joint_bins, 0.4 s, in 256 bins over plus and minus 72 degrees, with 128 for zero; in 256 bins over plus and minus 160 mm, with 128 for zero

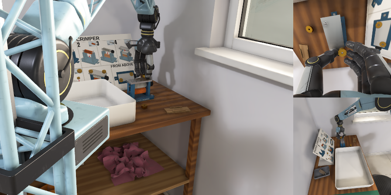R joints -3 54 2 69 -2 57 -36, 895 58 120, -1 0 -100, 76 66 -1, 24, tips 0 -24 176, 30 19 178, 0 23 178, -30 18 177. Torso joints 474. Camera -387 -409 522, 88 31 -36, 35 -94 4

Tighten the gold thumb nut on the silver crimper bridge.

119 128 111 128 143 128 190 13 128 132 126 128 127 127 128 126 127 128 126 127 127
